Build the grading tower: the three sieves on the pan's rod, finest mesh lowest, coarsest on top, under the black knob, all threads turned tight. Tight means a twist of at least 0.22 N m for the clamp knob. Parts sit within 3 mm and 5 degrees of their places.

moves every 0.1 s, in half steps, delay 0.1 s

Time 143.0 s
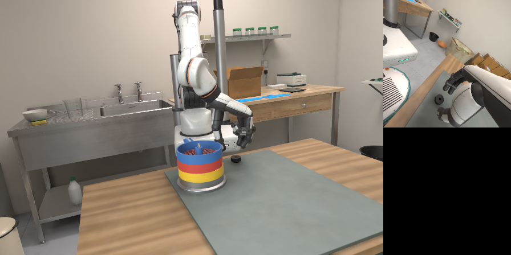C515 R528574470500600501592500539052t522530676i533603678m509603678r486557594l469555585e499456540

R503512508498500499500
hold
hold
hold
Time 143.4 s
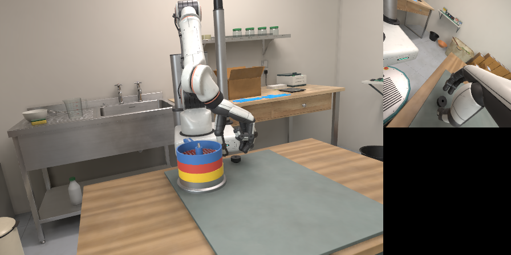C515 R530578472500600500592500539052t522530676i533603678m509603678r486557594l469555585e499456540

R501514498
R502528495t500509499i500496500m500495499r500500498l501500498
R502532496t500501500i500499500m500498500r500500499l501500500
R498526499t500507499i500497499m500496499l501500499
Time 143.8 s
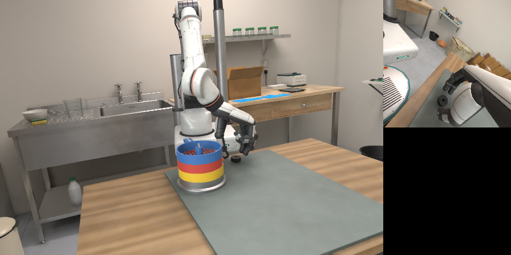C515 R530581472500600500592500538049t522532676i533602678m509602678r486557594l470555584e499457537

R499516502t501518496i499491498m500491497r500501497l500501497
Rt500502500i500499500m500498500r500500501l500501500
Rt501508499i500495500m500496500r500500498l500500498
Rt499487503i501504502m500506503r500499502l500500502
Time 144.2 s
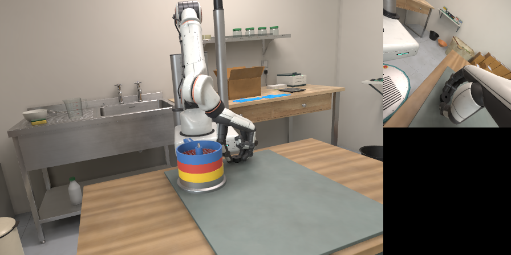C515 R530585471500600500592500538030t522544674i533596677m509595676r486558592l470556582e499457535

Rt499495502i501501501m500500501l500499502
R501500503t499494502i500502501m500497501r500500502
R504502506
Rm500495500
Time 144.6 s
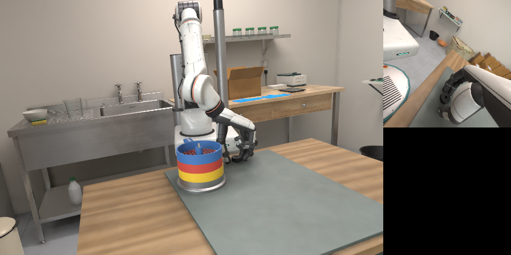C515 R531585471500600500592500538040t521536677i534598678m509596678r486557593l469555584e499457535

Rt501504499i500498499m500499499
Rt501514497i500494499m500496498r500500498l501501498
Rt502523495i499489498m500492497r500500496l501501496
Rt502527493i499488497m500490496r500500496
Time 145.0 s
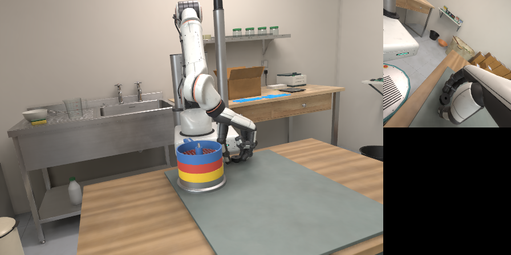C515 R531585472499600500592501539035t521538676i533596678m509592677r486557593l470555584e500457535

R498496499t502520494m499490496r500500496l501501496
R492478494t502520494i499489497m499489496r500500496l501501496
R485456489r500500496
R478430481r500501496l500501497
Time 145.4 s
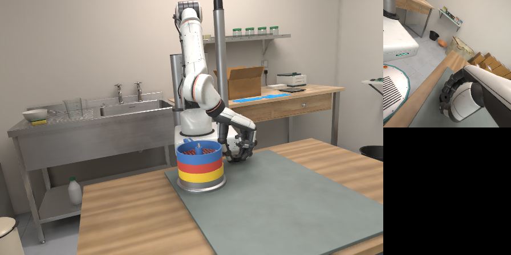C515 R531584471500600500592500539026t522545675i534593677m508590677r486557588l470557579e499457536

R474414475i498489497r500501496l500501497
R468404468
R464406464r499501496l500501497
R454418455
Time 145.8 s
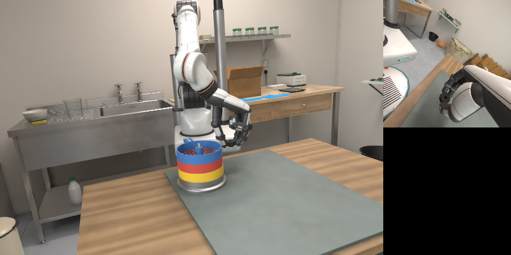C515 R525566466500600499592500539026t522544676i533593677m508589677r486558583l470558575e498455541

R443432446
R434456437502498501500t501520494r500502499l500501499
R428476430
R427492428501498503500
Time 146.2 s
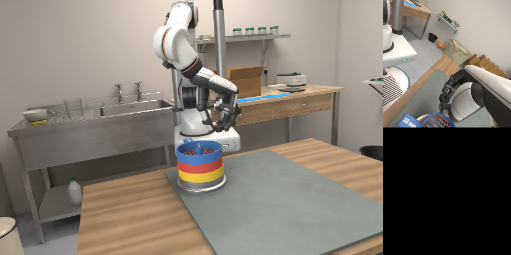C515 R513551454501600500592499539026t522544676i533593677m508589677r486559580l469559573e495457535

R432502432501498503500r499502499
R448510450
R467516470
R486510487
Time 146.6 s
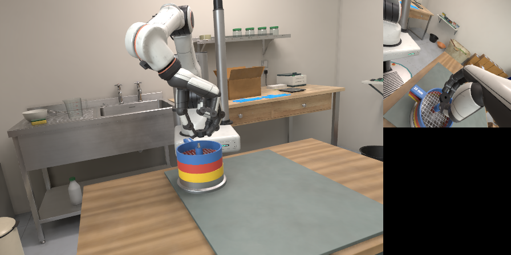C515 R500551440501600501592499540026t521544676i533593677m508589677r485561580l469560572e490464521

hold
hold
hold
R499500502
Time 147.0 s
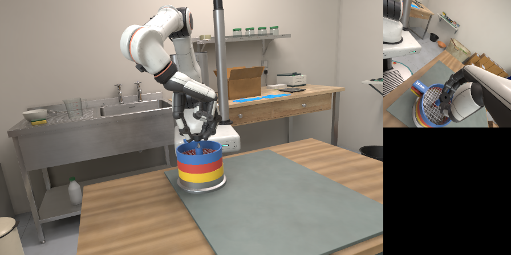C515 R498552438500600501592500540026t521544676i533593677m508589677r485561580l469560572e489465519

hold
R503504499
R505508498
R503510499
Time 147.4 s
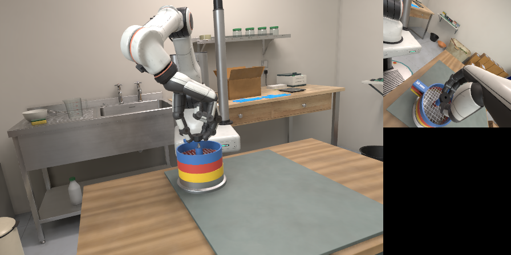C515 R498553438500600500592500540026t521544676i533593677m508589677r485561580l469560572e490466518

R499512502
R499514502
R499512502
R499506502
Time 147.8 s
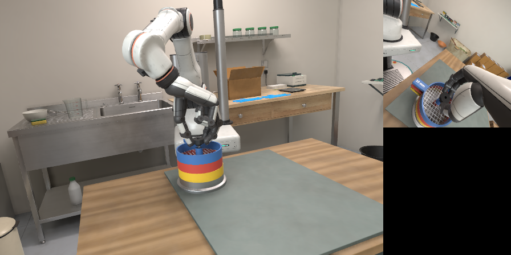C515 R498555438500600501592500540026t521544676i533593677m508589677r485561580l469560572e489466517

hold
hold
R499502502500530500500t500516495i499491498m500492498
R498502504500564500500t500514496i499492498m500494498
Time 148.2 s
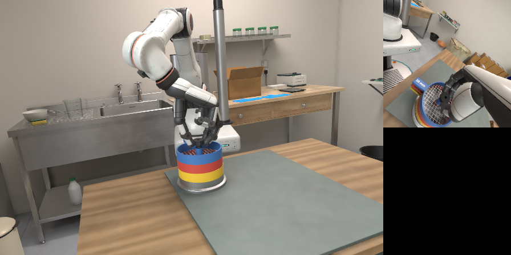C515 R499556438500600501593500538025t522544676i533593677m508589677r485561580l469560572e489466517

R498502504497582501500t499512497i499493499
R498504504497586501500t500511497m500495498
R498504505497588501500t500510498i499495499
R498504505496586500500t501510498m500496499
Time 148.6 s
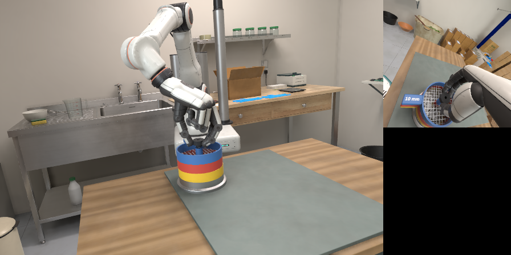C515 R498556438500600502598501478026t520543676i533592678m508589677r485561580l469560572e490459531

R499504506496582500500t502509498
R499504506497578501500i500496499
R500504504497570501500t502509498m500496499
R502504505497564503500
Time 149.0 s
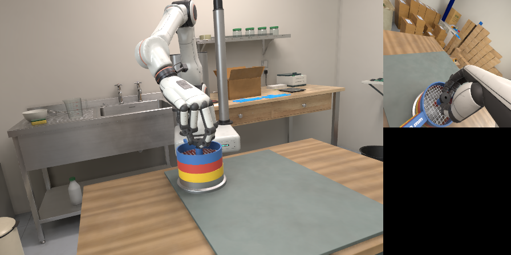C515 R498556438501600502568501426026t519543676i534592678m509589677r485561580l469560572e495454549

R502504505497556503500
R502504505497550501500t503508498i499497499
R503504503499544502500
R501502503499540502500
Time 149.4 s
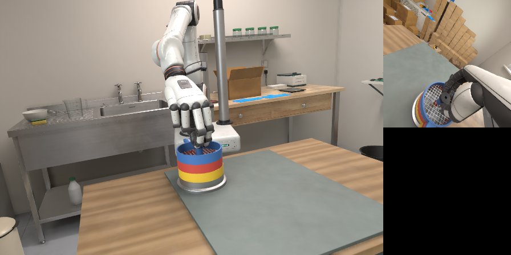C515 R498557439501600500533500405027t520543676i534593677m509590677r485561580l469560572e498452561

R503502503499534502500i499496499
R503504503499532502500
R503504503500530500500
R503502503500528500500
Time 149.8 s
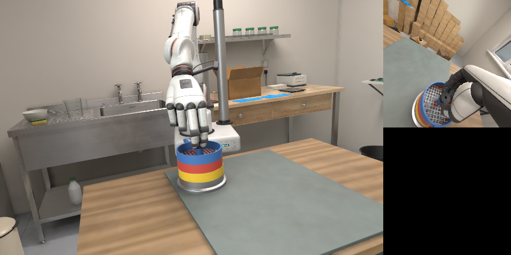C515 R498557439500600500507500400027t520543676i533593677m509590677r485561580l469560572e499452566

R504504502499528502500
R504504502499528502500
R504502502502530501500
R504502502502532501500
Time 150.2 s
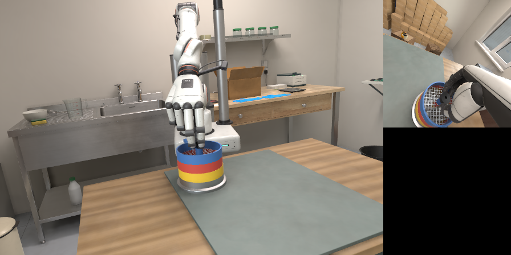C515 R498557439500600500486500401027t520543676i533593677m509590677r485561580l469560572e499452568

R504504502500536500500
R504502502500542500500
R504502502502552501500t504508498
R504502502501562503500
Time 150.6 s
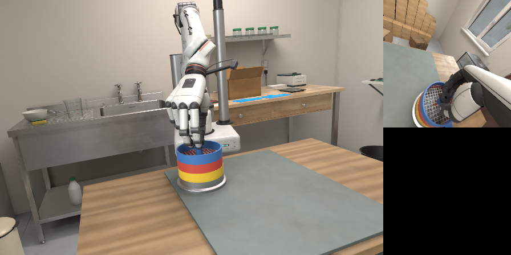C515 R498557439501600500462500408027t520543676i533593677m509590677r485561580l469560572e498452567

R504502500501574503500
R505502498501584503500
R503502497501592503500
R503502497502596501500
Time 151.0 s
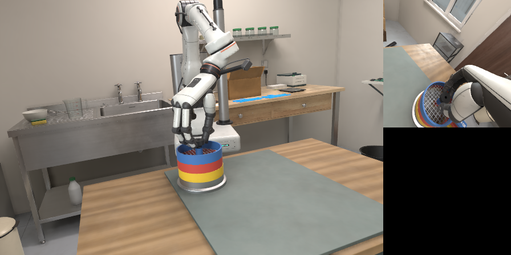C515 R499557439500600500414500448027t521543676i533593677m509590677r485561580l469560572e500453556

R504502495502598501500
R502502495502598501500
R502502495502598501500
R501502494502598501500
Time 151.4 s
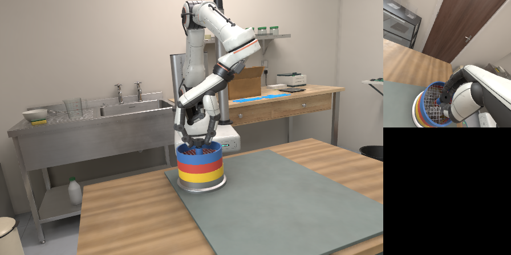C515 R500557439500600499401500511027t521543676i533593677m509590677r485561580l469560572e507458535

R500502496501600498500
R498502495501604498500
R498502495501604498500
R497502497501604498500
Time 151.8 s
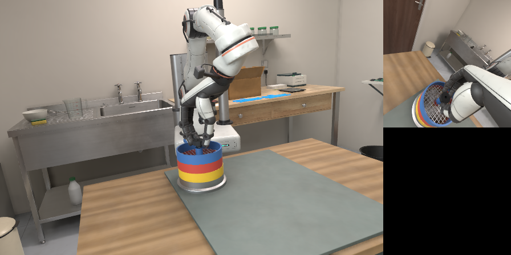C515 R500557438499600500443500582027t521544675i533594678m509590677r485561580l469560572e508467515

R495502496500602500500
R495502498500600500500
R494500499499592497500
R494500499497584497500
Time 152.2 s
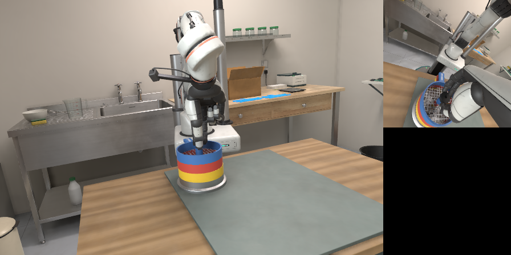C515 R500557438498600501516500599027t522544675i533594678m509590677r485561580l469560572e501474506

R496500500497576497500
R496500500498564499500
R497500503498538499500
hold
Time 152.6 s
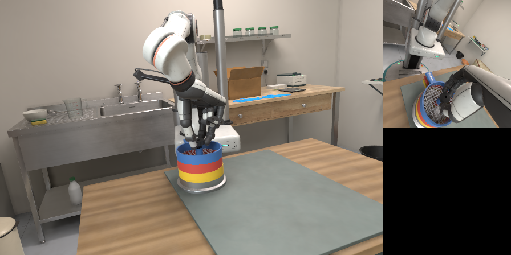C515 R499557437499600501563500578027t522544675i533594678m509590677r485561580l469560572e494473508

hold
R497500501498500499500
Rt501505499i499496499
Rt500502500i500499500m500499500
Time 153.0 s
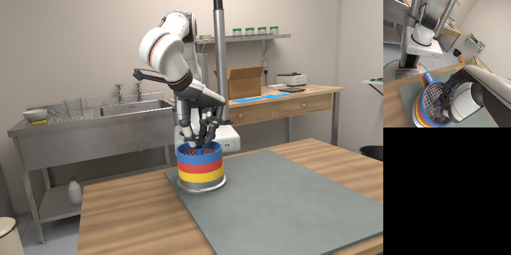C515 R499557437500600501565500576027t522544675i533594678m509590677r485561580l469560572e493472509

R497500501500496500500t500499500i500501500m500501500
R497500501500494500500t500499500i500501500
R499500502500488500500t500498500i500502500m500502500
R498500504498464499500t500497500i500502500m500502500
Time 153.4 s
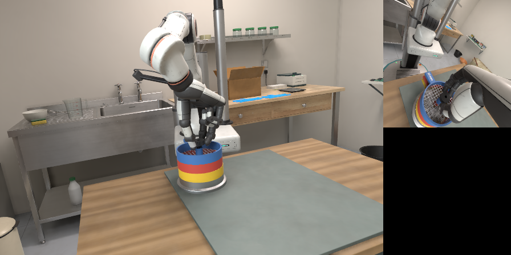C515 R499557437500600501562500578030t522542676i533596678m509591677r485561580l469560572e493472508

R500500504500440500500t500496500i500504500m500504500
R503498503502424501500i500502500m500504500
R501498503501414503500i500500499
R501498503499404502500t500498500i500498500m500503500r500497504l501497503
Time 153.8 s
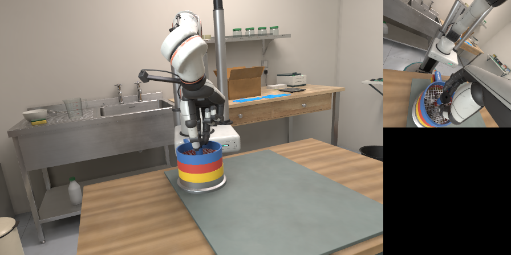C515 R499557438501600500527500596037t522539676i533599678m509595678r485561580l469560572e497474506

R501498503502396501500t500497500i500499500r501496505l500498504
R500498504501392503500t500497501i500500501m500502500r501498509l500497508
R500498504501392503500t500497501r501499506l500499505
R503496503501392503500i500501500r500500504l501500503
